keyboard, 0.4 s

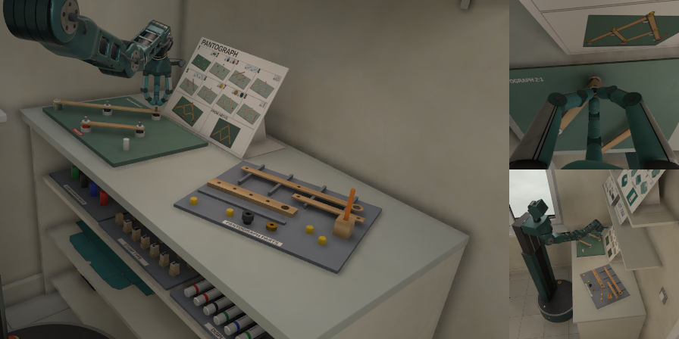R -263 535 1568, 0 100 0, 15 0 -99, 7, tips 0 -10 152, 12 7 152, -10 6 152. Base. Camera 1393, 5 43 90, 99 -12 0

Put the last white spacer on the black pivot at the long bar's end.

> f10 x7
